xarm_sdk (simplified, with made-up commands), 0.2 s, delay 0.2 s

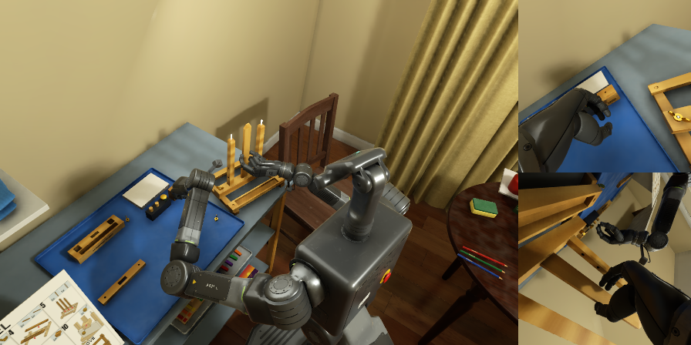R 561 -156 172, 99 -6 11, 6 100 0, 31, tips 14 23 124, 23 69 125, 6 69 125, -10 43 56, -22 42 50. L 607 87 82, 2 -14 -99, -98 -18 1, 10, tips 16 -37 122, 23 -62 124, 6 -63 124, -10 -40 64, -21 -39 58. Base. Camera -148 577 1137, 46 -52 -72, -70 -71 7
right.set_servo_cartesian([561.0, -156.2, 172.2, -1.8, 83.5, -5.4])
right.set_gripper_position(271)
right.move_thumb(13.9, 23.4, 124.4)
right.move_index(23.2, 69.0, 125.5)
right.move_middle(5.5, 69.0, 125.4)
right.move_ring(-9.7, 42.5, 56.0)
right.move_little(-22.1, 41.7, 50.4)
left.set_servo_cartesian([607.2, 86.9, 81.7, 179.7, -8.3, -79.7])
left.set_gripper_position(89)
left.move_thumb(16.0, -37.1, 121.8)
left.move_index(23.0, -61.8, 124.0)
left.move_middle(6.1, -62.7, 123.7)
left.move_ring(-9.7, -40.3, 64.2)
left.move_little(-21.0, -39.2, 58.2)
base.move(0.0, 0.0, 0.0)

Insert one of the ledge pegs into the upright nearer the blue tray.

right.set_servo_cartesian([520.9, -154.2, 168.6, -1.4, 83.4, -5.1])
right.set_gripper_position(407)
right.move_thumb(14.9, 15.9, 124.4)
right.move_index(23.2, 76.3, 125.5)
right.move_middle(6.6, 76.9, 125.4)
right.move_ring(-9.7, 40.1, 63.5)
right.move_little(-21.2, 39.8, 55.7)
left.set_servo_cartesian([669.6, 166.1, 93.8, 180.0, 9.3, -79.3])
left.set_gripper_position(210)
left.move_thumb(15.4, -27.1, 123.9)
left.move_index(23.6, -66.9, 125.2)
left.move_middle(6.1, -66.0, 125.0)
left.move_ring(-9.7, -40.5, 65.7)
left.move_little(-20.6, -38.5, 59.9)
